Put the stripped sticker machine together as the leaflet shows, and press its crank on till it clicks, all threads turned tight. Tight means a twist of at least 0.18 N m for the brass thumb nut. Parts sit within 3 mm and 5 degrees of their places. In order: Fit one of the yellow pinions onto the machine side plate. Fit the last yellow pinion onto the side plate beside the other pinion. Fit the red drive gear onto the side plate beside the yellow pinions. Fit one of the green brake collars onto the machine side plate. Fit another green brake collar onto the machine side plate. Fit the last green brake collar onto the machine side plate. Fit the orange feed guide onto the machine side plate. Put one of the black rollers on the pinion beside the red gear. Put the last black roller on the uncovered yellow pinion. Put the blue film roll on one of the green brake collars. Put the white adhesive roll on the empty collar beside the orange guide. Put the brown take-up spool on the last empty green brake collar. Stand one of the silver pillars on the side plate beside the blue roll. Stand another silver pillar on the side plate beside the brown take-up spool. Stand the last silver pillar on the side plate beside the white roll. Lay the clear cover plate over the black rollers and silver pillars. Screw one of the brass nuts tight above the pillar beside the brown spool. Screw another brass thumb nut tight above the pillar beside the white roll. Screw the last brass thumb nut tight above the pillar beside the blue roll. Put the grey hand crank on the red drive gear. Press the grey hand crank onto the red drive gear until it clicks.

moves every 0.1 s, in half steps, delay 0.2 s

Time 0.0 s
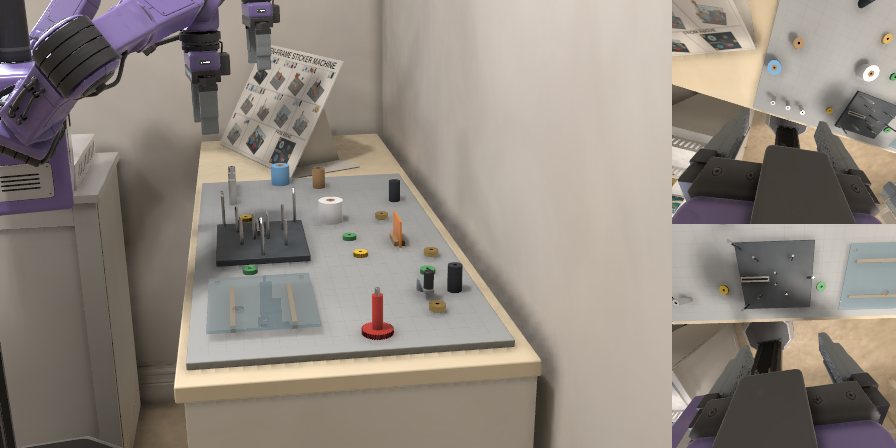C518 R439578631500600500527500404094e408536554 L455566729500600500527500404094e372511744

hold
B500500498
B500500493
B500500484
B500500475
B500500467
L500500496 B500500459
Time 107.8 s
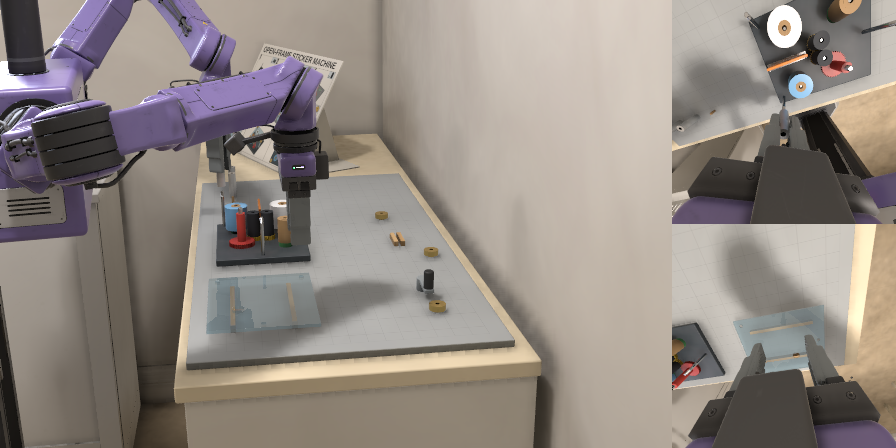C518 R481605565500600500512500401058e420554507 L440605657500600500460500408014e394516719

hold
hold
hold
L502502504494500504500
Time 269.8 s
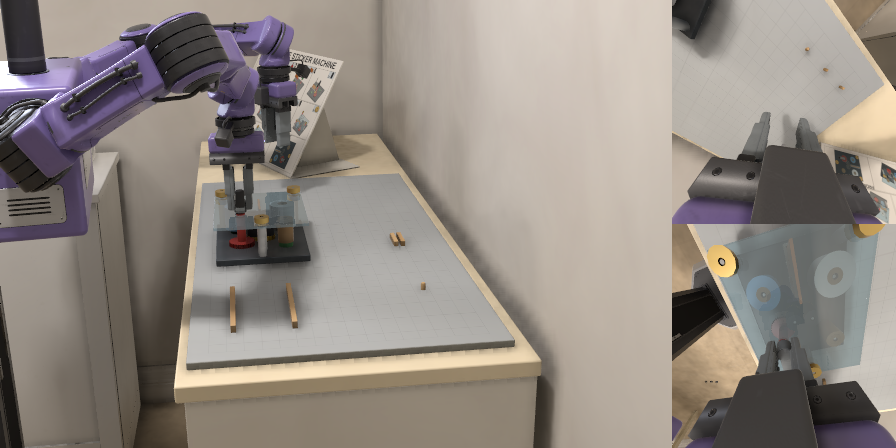C518 R452615631501600495600499506022e446535553 L463605714500600500439500579039e389558752

R500498500
R500488500
R500476500
R500470500506500500500e493498484
R500474500510500501500e495506474
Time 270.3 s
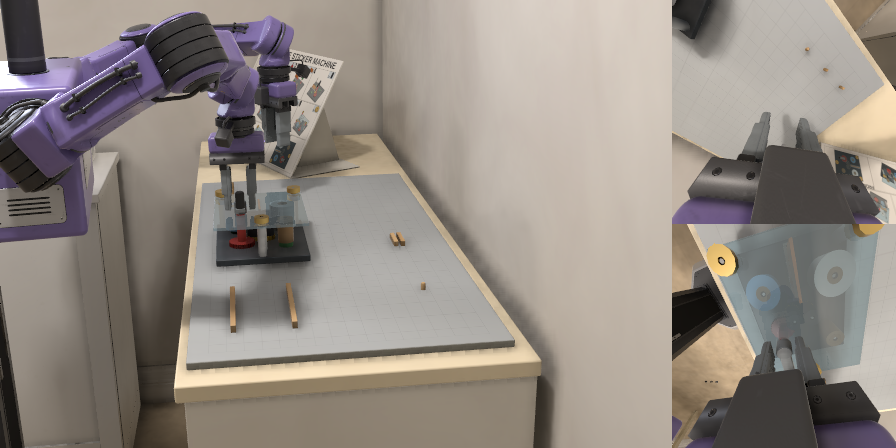C518 R452614630501600495600499506032e446535553 L463605714500600500439500579039e389558752

R498486498
hold
hold
R500502502
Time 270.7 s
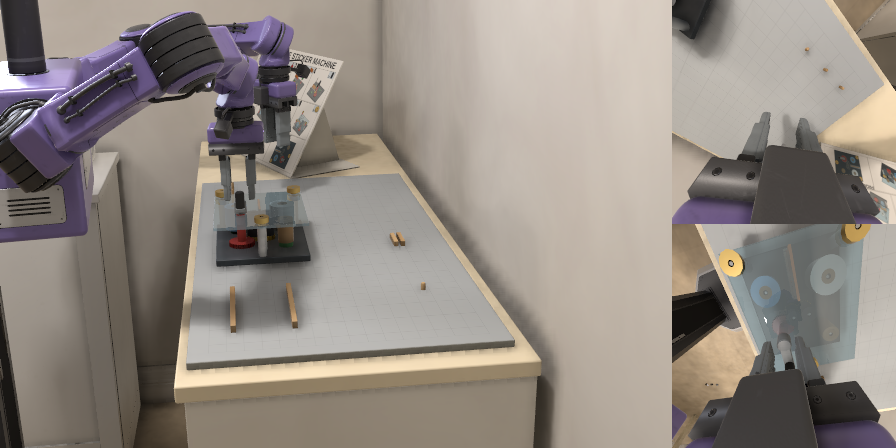C518 R452610630501600499600499506032e445535549 L463605714500600500439500579039e389558752

R500502502500500500469
R500502500
hold
hold
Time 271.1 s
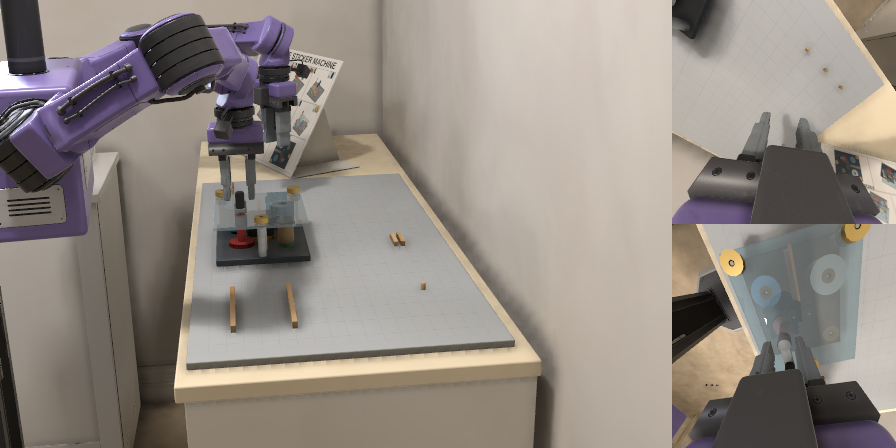C518 R452610630501600500600499506027e445535549 L463605714500600500439500579039e389558752

R500502500
R500506500
R500508500
R500508500
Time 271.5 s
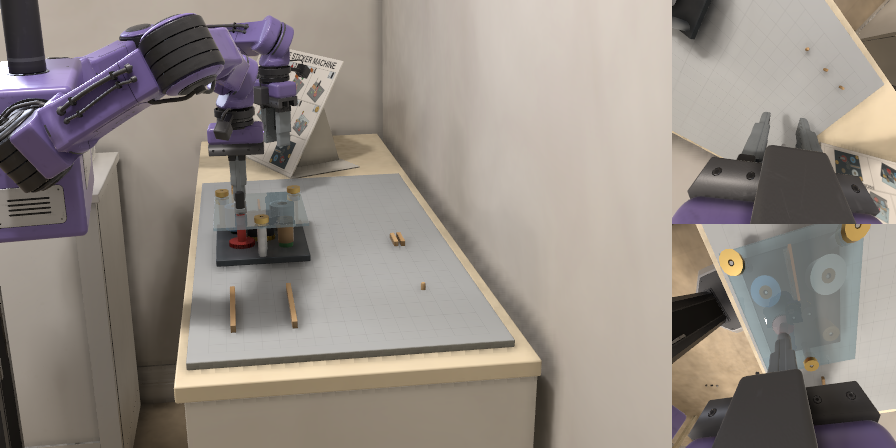C518 R452610630501600500600499506000e445535549 L463605714500600500439500579039e389558752

R500506500
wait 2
R500508500
R500514498
R500520498
R500524498
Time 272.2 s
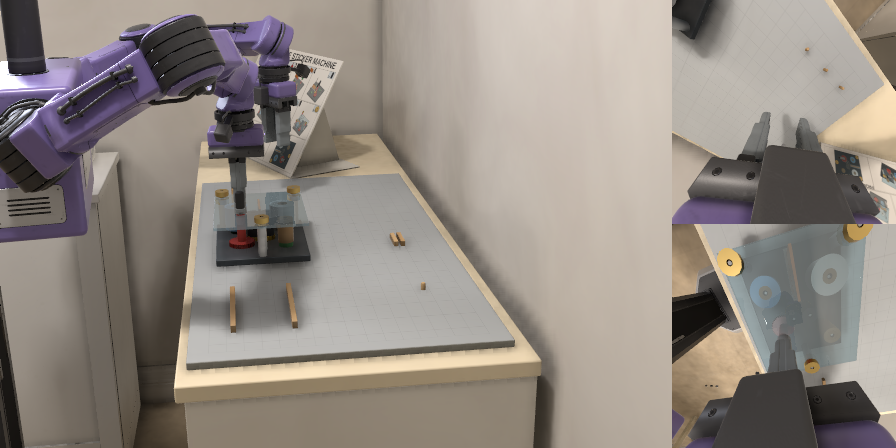C518 R452611630501600500600499506000e445536549 L463605714500600500439500579039e389558752

hold
R500524498
hold
hold
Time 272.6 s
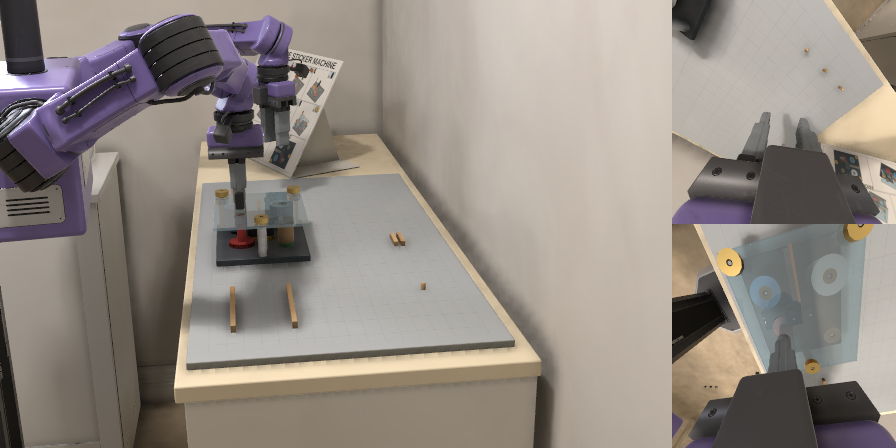C518 R452611630501600500600499506000e445536549 L463605714500600500439500579039e389558752

R500496498
R500466498
R504428492e479476485
R509398480500502500510e469470472
R521406447500516500508e463478444
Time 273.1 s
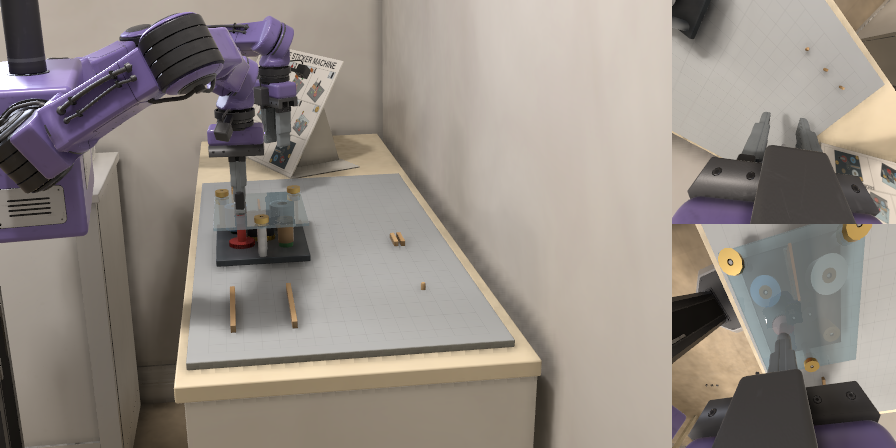C518 R452609630500600500600500506000e445535549 L464606714500600500439500579039e389558753

R537430410500532500524e454488421
R555468377500546500500e451510399
R562496357500550502540e450530391
R564516349500552502529e450546393
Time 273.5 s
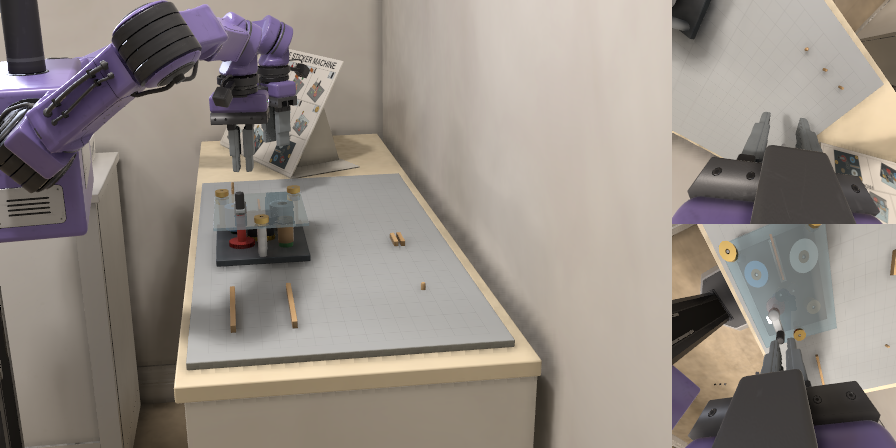C518 R456594621501600500600499495027e439531541 L463605714500600500439501579039e389558752

R564520347500552500529e449554401
R566522347498554500500e449558411
R564522347498552500500e450560423
R562522353498550500500e453556437
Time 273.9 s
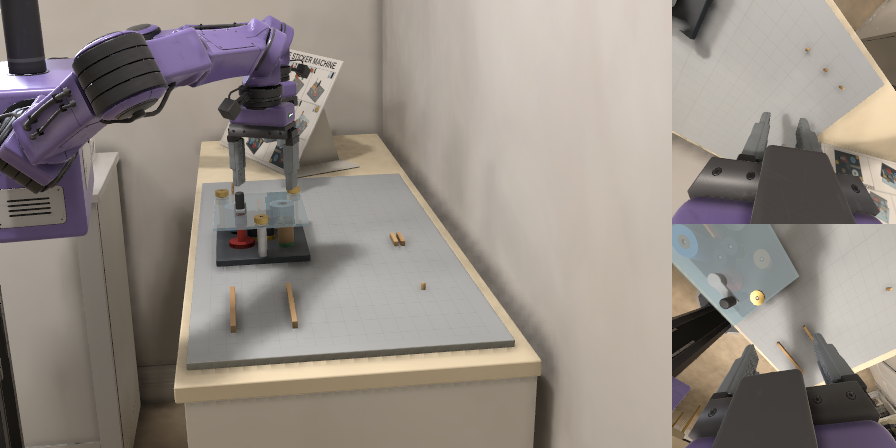C518 R468596595500600501594500466080e430537522 L463605714500600500439500579039e389558752

R557520365498546500500e461552450
R544514396498536500500
R530510431498524500500
R514506465498512500500
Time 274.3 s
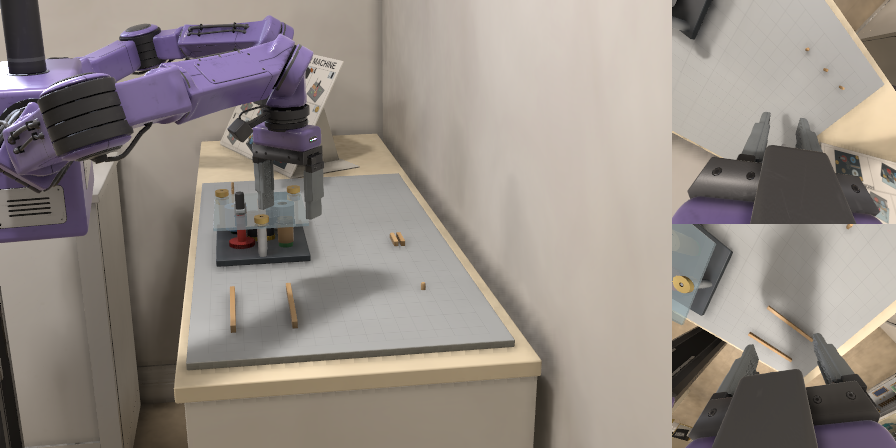C518 R478599571500600501580501440080e422547510 L463605714500600500439500579039e389558752

hold
hold
hold
R500500500498500500500
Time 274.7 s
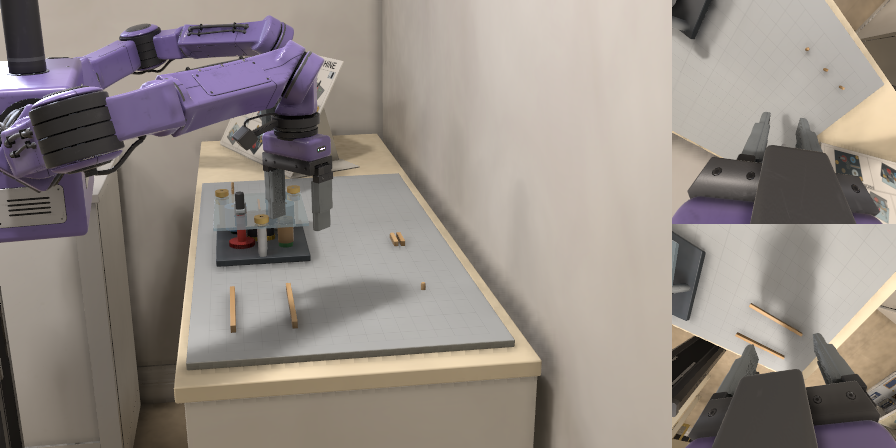C518 R481600565500600501575500434080e420551508 L463605714500600500439500579039e389558752

hold
hold
hold
hold
hold
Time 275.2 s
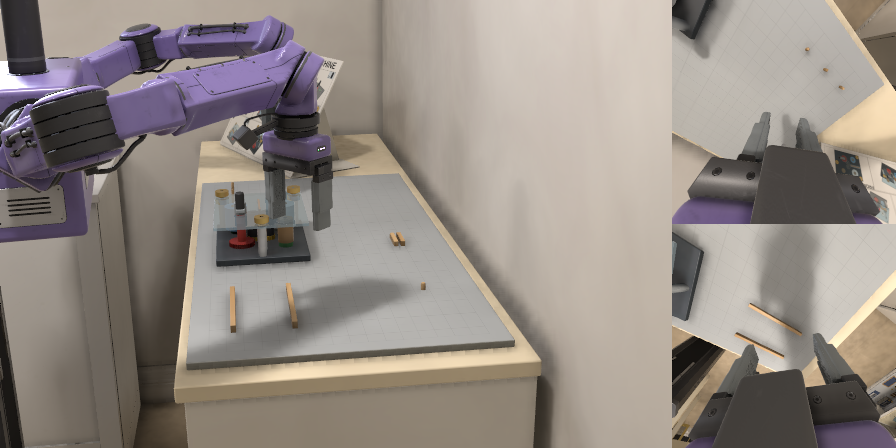C518 R481600565500600500575500434080e420550508 L463605714500600500439500579039e389558752

hold
hold
hold
hold
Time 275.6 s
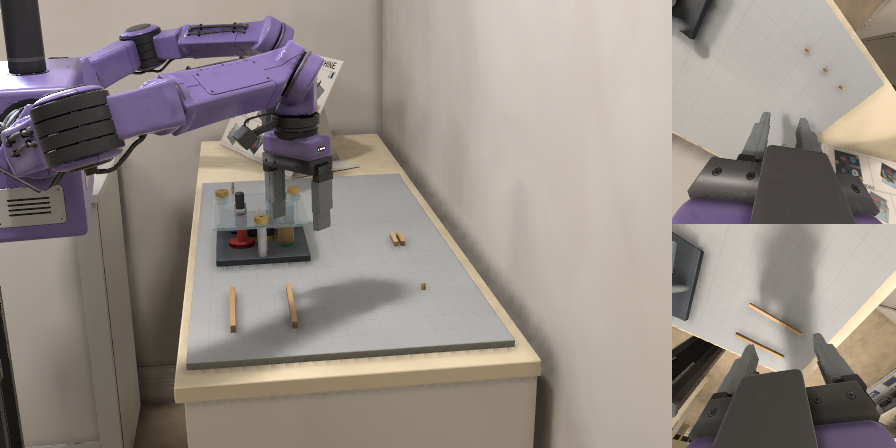C518 R481600565500600500575500434080e420550508 L463605714500600500439500579039e389558752

hold
hold
hold
hold
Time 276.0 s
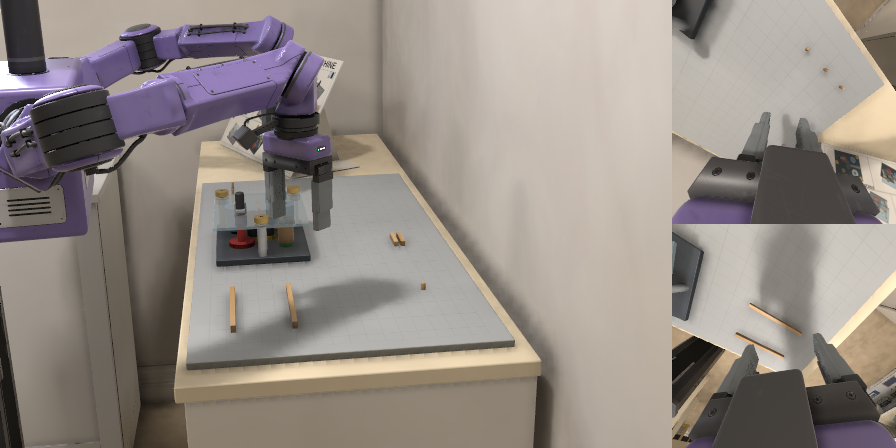C518 R481600565500600500575500434080e420550508 L463605714500600500439500579039e389558752

done
